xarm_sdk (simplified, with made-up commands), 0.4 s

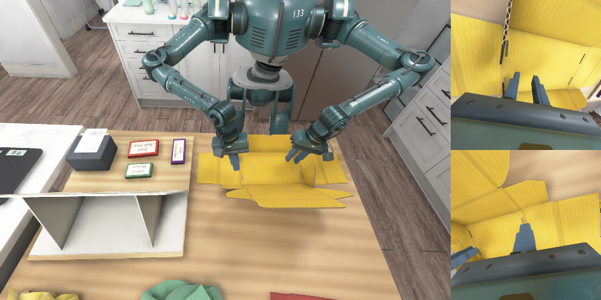R 531 -113 62, 19 25 -95, 3 -97 -25, 0. L 469 91 46, 2 -32 -95, 4 -95 32, 26. Base. Camera 954 -128 660, -64 -4 -77, -7 100 2
right.set_servo_cartesian([530.7, -112.9, 62.0, -165.3, -11.1, -0.9])
right.set_gripper_position(0)
left.set_servo_cartesian([469.0, 90.8, 46.3, 161.6, -0.3, 2.7])
left.set_gripper_position(197)
base.move(0.0, 0.0, 0.0)

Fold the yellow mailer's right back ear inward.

right.set_servo_cartesian([577.8, -171.5, 73.9, -157.7, -20.1, -5.7])
right.set_gripper_position(1)
left.set_servo_cartesian([479.3, 68.3, 28.1, 175.8, -3.3, 3.0])
left.set_gripper_position(425)
base.move(-0.1, 0.0, 0.0)
